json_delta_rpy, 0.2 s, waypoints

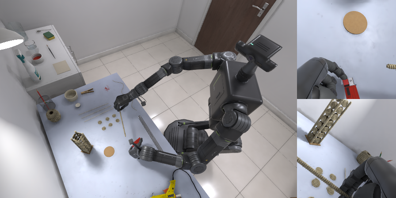R 662 132 116, 28 17 -94, 77 55 33, 2, tips 15 38 124, 20 55 126, 5 54 125, -13 53 121, -28 51 109. L 498 324 54, 6 -77 -64, -52 -57 64, 52, tips 11 1 124, 17 -87 125, 6 -45 63, -10 -43 56, -22 -41 51. Camera 444 640 1064, 3 -56 -83, -98 -18 9

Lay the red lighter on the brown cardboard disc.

{"right": {"position": {"x": -4.0, "y": -7.0, "z": 1.5}, "rotation": {"roll": 2.6, "pitch": 4.8, "yaw": -4.9}, "grip": 0.00, "thumb": {"thumb_x": -1.0, "thumb_y": 14.0, "thumb_z": -5.0}, "index": {"index_x": 0.0, "index_y": -11.0, "index_z": -4.0}, "middle": {"middle_x": 0.0, "middle_y": -1.4, "middle_z": -0.4}, "ring": {"ring_x": 1.0, "ring_y": -2.7, "ring_z": -0.9}, "little": {"little_x": 0.1, "little_y": 0.0, "little_z": 0.0}}, "left": {"position": {"x": 25.4, "y": 12.8, "z": 11.5}, "rotation": {"roll": 6.4, "pitch": -4.8, "yaw": -2.8}, "grip": 0.39, "thumb": {"thumb_x": 1.0, "thumb_y": -13.9, "thumb_z": 1.1}, "index": {"index_x": 0.6, "index_y": 16.1, "index_z": -1.1}, "middle": {"middle_x": 0.0, "middle_y": 0.0, "middle_z": 0.1}, "ring": {"ring_x": -0.1, "ring_y": -0.1, "ring_z": 0.3}, "little": {"little_x": 0.4, "little_y": 0.0, "little_z": 0.0}}}
